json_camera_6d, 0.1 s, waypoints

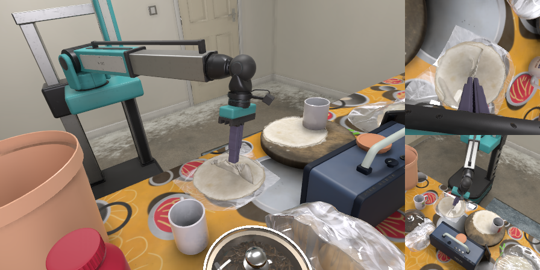R 97 72 737, -5 95 31, -65 20 -73, 2. Camera 1246, -12 -86 -50
{"arm": {"position": [0.097, 0.072, 0.737], "rotation": [0.760, 0.236, -0.605, -0.648, 0.203, -0.734], "gripper": 0.002}}

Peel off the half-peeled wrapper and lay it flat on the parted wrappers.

{"arm": {"position": [0.101, 0.069, 0.741], "rotation": [0.760, 0.235, -0.607, -0.646, 0.162, -0.746], "gripper": 0.000}}
